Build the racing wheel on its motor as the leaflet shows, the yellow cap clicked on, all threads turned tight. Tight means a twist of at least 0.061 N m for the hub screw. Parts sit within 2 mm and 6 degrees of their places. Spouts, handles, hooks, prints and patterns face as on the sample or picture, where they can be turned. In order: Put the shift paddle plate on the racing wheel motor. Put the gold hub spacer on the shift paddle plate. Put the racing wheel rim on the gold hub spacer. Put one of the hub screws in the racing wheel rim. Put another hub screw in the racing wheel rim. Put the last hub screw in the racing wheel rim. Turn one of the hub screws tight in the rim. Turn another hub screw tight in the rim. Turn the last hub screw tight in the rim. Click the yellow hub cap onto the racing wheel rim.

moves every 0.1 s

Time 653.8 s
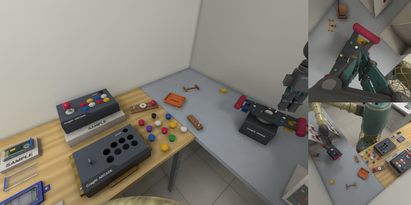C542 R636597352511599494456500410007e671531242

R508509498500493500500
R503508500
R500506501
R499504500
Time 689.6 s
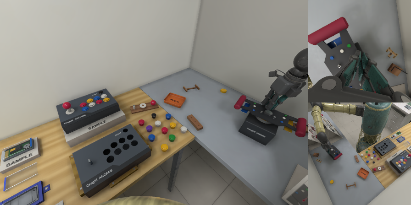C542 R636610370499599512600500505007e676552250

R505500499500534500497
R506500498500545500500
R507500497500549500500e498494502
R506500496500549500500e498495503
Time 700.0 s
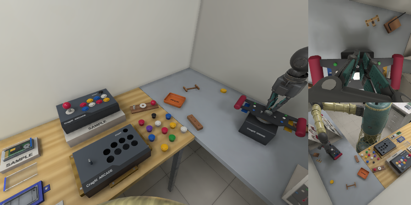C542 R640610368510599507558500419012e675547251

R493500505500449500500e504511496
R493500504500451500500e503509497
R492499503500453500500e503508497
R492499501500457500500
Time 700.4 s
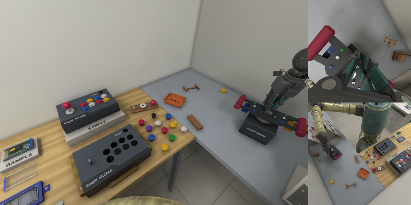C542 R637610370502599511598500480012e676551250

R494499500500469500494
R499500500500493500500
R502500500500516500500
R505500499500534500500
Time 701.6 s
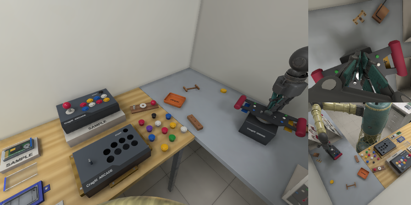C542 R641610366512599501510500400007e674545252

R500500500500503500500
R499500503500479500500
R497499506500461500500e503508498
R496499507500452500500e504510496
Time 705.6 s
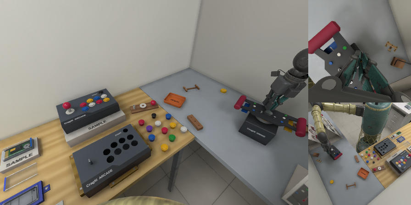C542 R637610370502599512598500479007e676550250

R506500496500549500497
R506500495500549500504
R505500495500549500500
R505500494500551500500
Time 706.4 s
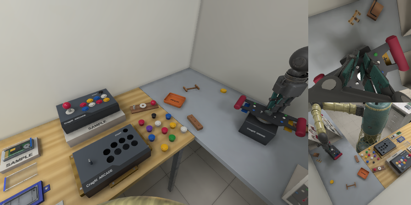C542 R641610366512599501503500400012e674545252

R498500503500477500500
R497499506500460499500
R496499507500452499500
R495500507500451500500
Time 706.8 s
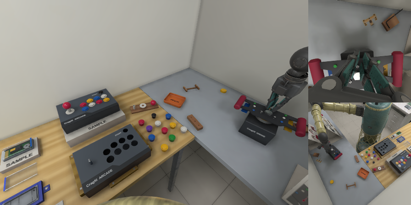C542 R640610368510599506552500415013e675547251

R494500506500451500500e504510496
R494499504500451499500e504510496
R493500503500452499500e503508497
R492500502500455500500e502507499
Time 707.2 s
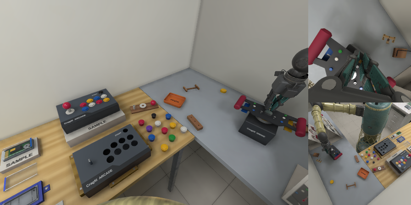C542 R637611370504599512596500472013e676551250

R493500501500461500494
R496500500500481500500
R500500500500504500500
R503499499500526500497
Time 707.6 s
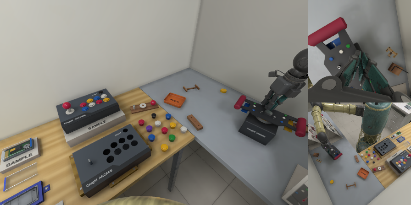C542 R636611370500599512600500501007e676552250

R506499498500541500500
R507499497500547500500
R506499496500549500500e498495503
R506499495500550500500
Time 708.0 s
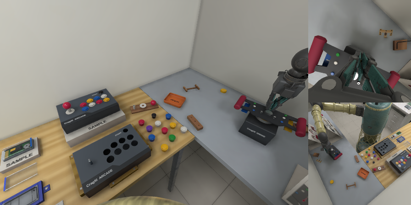C542 R639611369508599510579500439007e675549250

R505499495500551501500
R504499493500550501500
R502499493500545500500
R501499494500537499506
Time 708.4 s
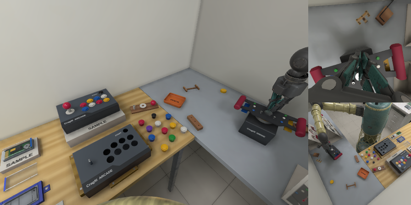C542 R641611366511599503518501402006e674546251

R500499498499515500500
R499499502499491500500
R498500505500470500500e502507499
R497500506500456500500e504510496
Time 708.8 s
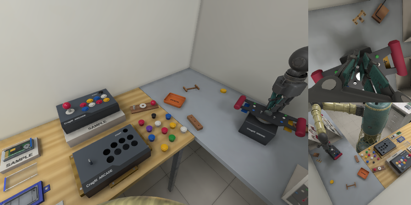C542 R640610367511599503525500403013e674546252

R496500506500451500500e504509496
R495500506501451499500
R494500505501452499500
R493499504500451500500
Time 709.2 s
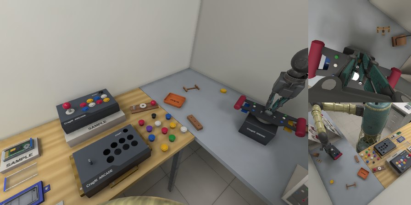C542 R639611369507599510584500446013e676549250

R492500503500453500500
R492500501500457500500
R494500500500467500494e502508499
R498500501500490500500
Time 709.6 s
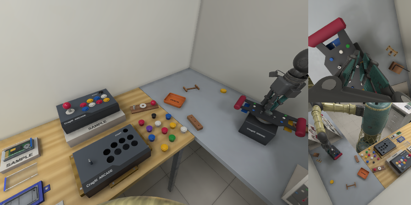C542 R636611370499599512600500506012e676552250

R502500500500514500500
R505499499500533500497
R506499499500544500500
R507499498500548500500
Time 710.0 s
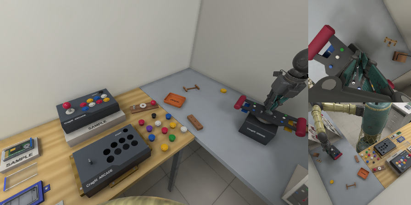C542 R638611370504599511593500464007e676550250

R506499496500549500500e498495503
R505499495500550500500
R504499494500550500500
R503499493500548500500
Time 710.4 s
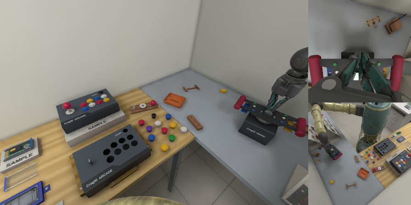C542 R640611367511599506544500410007e674547251

R502499494500544500500
R501499495500533500500
R500499498500516500500
hold
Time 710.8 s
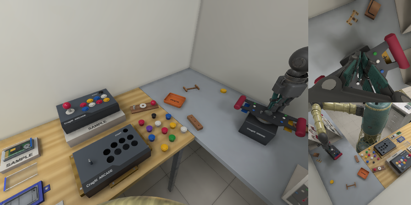C542 R641611365512599500498500400006e674545252

hold
R499499500500500500510
hold
hold
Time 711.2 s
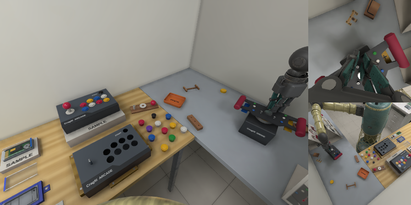C542 R641610365512599500498500400017e673545252

hold
hold
R499492499500501500500
R499485498500502500500
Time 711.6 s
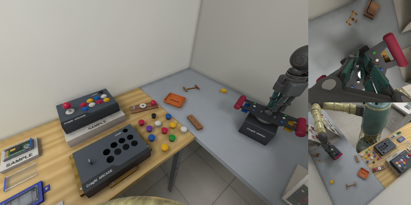C542 R641608365512599500496500400016e673544252

R498487493500506500500e501500496
R497495489500511500500e502501493
R497499487500513500500e502500492
R497499486500513500500
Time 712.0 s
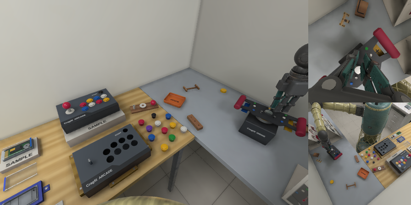C542 R640606360512599498480501402016e674543249

R496499486500514500500
R496499486499514500500
R496500486499513500500
R496500487500513500500
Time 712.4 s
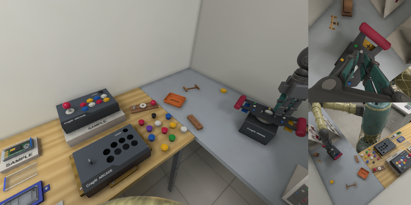C542 R638606354511599495461500408016e675543245

R497501489500511500500
R498504492500508500500
R499508495500505500500
R499511498
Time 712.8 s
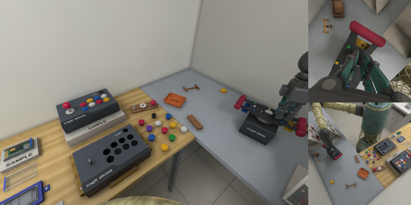C542 R638608351511599495451501413016e676544242

R499509500
R499506501
R499503500
hold
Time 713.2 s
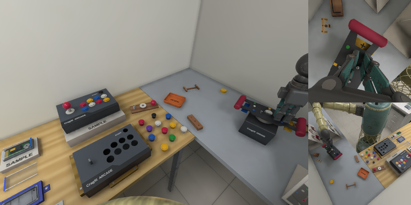C542 R638610351511599494451501413016e676545243

hold
R499500499500507501490
R497498498500517501500
R495497496500532500500
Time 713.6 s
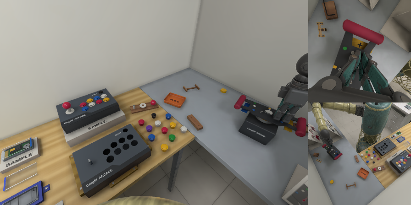C542 R637610350509599492436500424007e676544243

R493497495500545500500e499497501
R492497496500551500500e499498502
R491497497500553500497
R491497499501553500500
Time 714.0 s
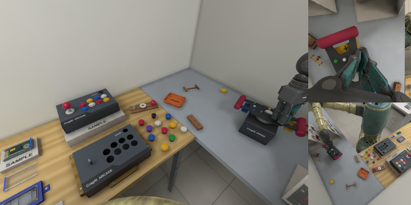C542 R634610348502599487400500490007e675543243

R491497500501552500500
R493497502501546501500
R495497502500535501506
R498497501500513500500e501501498
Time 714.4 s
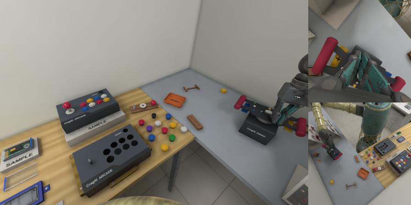C542 R631610349494599489412500548010e675540242

R502497499501490499500
R505499498501470500500
R506500499500456500500
R507501501500450499500
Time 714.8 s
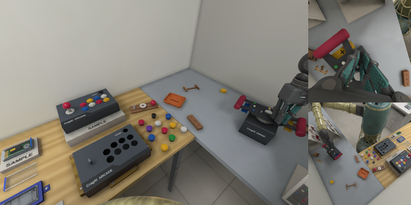C542 R633610348500599488400500499013e675542243

R507500501500450499500
R507499502500450500500e502507501
R507499505500449500500e502508501
R506500506500451499500e502506500
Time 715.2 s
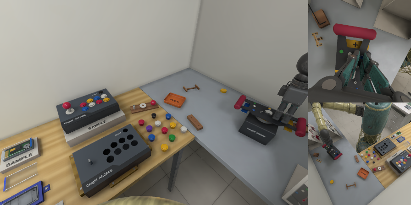C542 R637610350508599492429500430013e676544243

R503500505500457499500
R501499503500472500494
R500500501500495500500
R498500498500518500500
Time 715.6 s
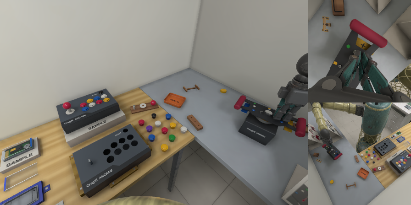C542 R637610351510599494450500413007e676545243

R495500496500537500497
R494500495500548500500
R492500495500551500500e499497500
R492500497500552500500e499499501
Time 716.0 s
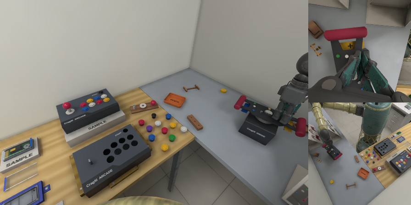C542 R635610349504599489406500466007e676543243

R492500498500552501500
R492500500500551500500
R492500501500547500500
R494500502500540500506
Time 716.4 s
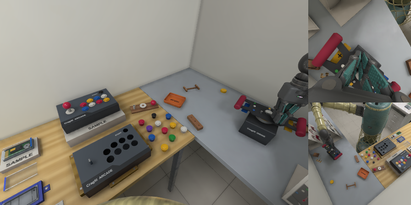C542 R632609349496599489407500538007e675541243

R497500501500520500500
R500500499500496500500
R503499499500474500500
R506499499500458500500e502507502
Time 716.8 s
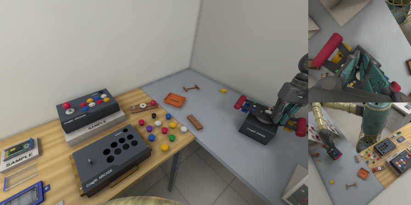C542 R632609349497599488403500522013e675541243

R507500500500450500500
R508500501500449500500
R507500502500449500500
R506500504500449499500
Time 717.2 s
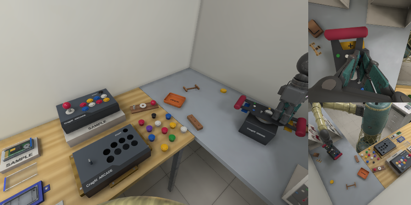C542 R636610349506599490415500448013e676543243

R506499505500451499500
R505499506500455500500e502507500
R503500505500467500494
R500500501500490500500
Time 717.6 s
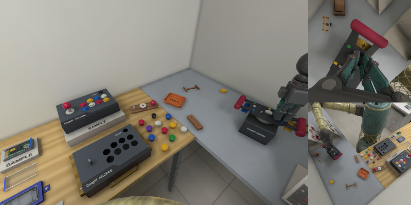C542 R638610351511599494456500410010e676545243

R497499498500514500500
R495499496500534500497
R494499495500546500500
R492499495500551500500e499497500
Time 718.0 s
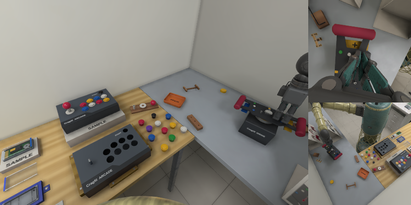C542 R636610349507599490416500445006e676544243

R492499497500552500500e499498501
R491499498500552500500e499496499
R491499500501552500500e499495498
R492499501500548500500e500496497
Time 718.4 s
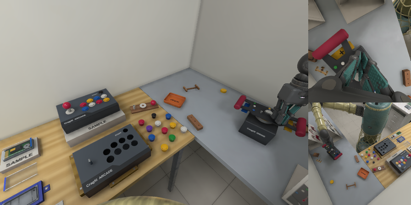C542 R632610348498599488402500519006e675542243

R493499502500543500506
R496499502500525500500
R500499500500500500500
R503500499500478500500
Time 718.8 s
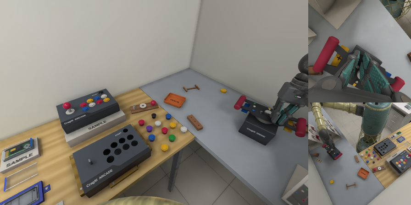C542 R632610349495599489408500539012e675541243

R506500498500461500500
R507499499500452500500
R507499501500449500500e502507501
R507500503500449500500
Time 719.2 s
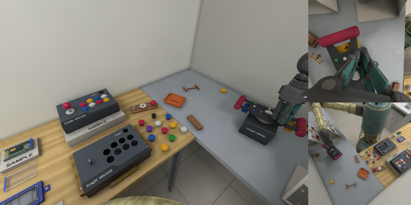C542 R635610349503599488405500468012e676543243

R507501504500450499500
R506499505500451499500
R504499505500455500500
R503499505500463500494
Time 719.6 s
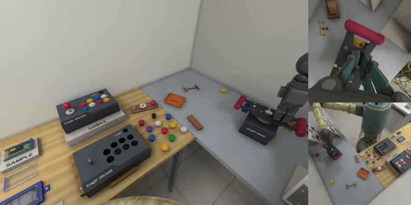C542 R637610351510599494449500414012e676545243

R501500502500485500500
R498500499500509500500
R496500496500531500500e500501501
R494500495500545500500
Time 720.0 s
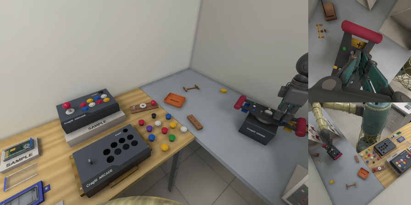C542 R637610350509599491431500428007e676545243

R493500495500551500497
R492499496500551500500
R491499498500552500500
R491499499500551500500e500498498
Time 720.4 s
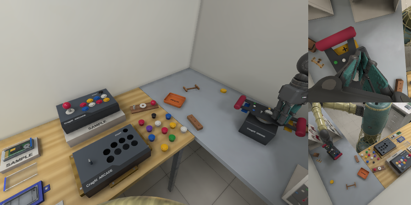C542 R633610348500599488400500498007e675542243

R492499501501549500500
R493499502500543500500
R495499502500532500500
R498499501501516500500
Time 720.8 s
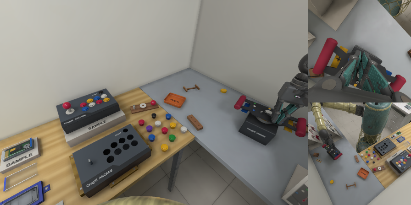C542 R631610349494599489414500551007e675541242

hold
R500499500500500500500
hold
R501499499500496500506
R502499499500489500500
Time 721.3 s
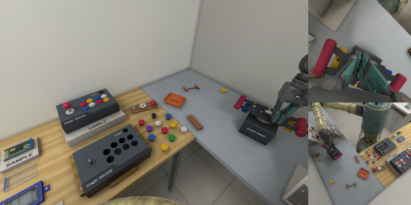C542 R631610349494599489414500551008e675541242

R503499499500477500500
R505500499500463499500
R506500499500453499500e502507502
R507500500500450500500
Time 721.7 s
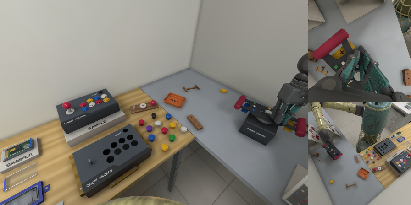C542 R633610348500599488400500501013e675543243

R508500502500449500500
R507500504500449500500
R505499505500449499500
R505499505500453499500
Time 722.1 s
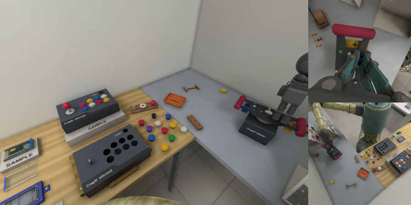C542 R636610350508599491428500431013e676544243

R504499505500460500494
R501500503500481500500e502505498
R499500500500505500500
R496500497500527500497
